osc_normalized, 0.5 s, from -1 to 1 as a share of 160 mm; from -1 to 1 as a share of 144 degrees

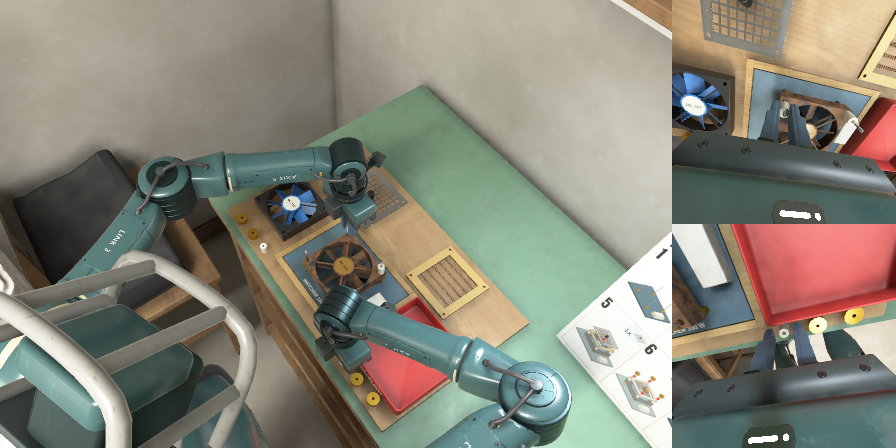R 339 -75 843, 0 0 -100, -43 -91 0, 26. L 565 41 895, 1 0 -100, -42 -91 0, 13. Base. Camera 39 -272 1854, 45 30 -84, 51 -86 -3

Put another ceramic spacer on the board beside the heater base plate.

[0.294, 0.031, 0.520, 0.000, 0.000, 0.000, 0.53, -0.279, 0.279, 0.287, 0.000, 0.000, 0.000, 1.00, 0.000, 0.000, 0.000]
